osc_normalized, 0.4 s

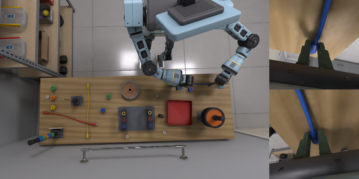R 407 70 27, 0 -32 -95, 100 2 -1, 17. L 409 464 27, 0 41 -91, -100 -1 -1, 17. Base. Camera 580 -267 1441, -10 1 -99, 4 100 1

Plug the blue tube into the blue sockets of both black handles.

[0.127, -0.160, 0.260, 0.439, 0.240, -0.067, 1.00, 0.118, -0.227, 0.258, -0.378, -0.075, 0.036, 1.00, 0.000, 0.000, 0.000]
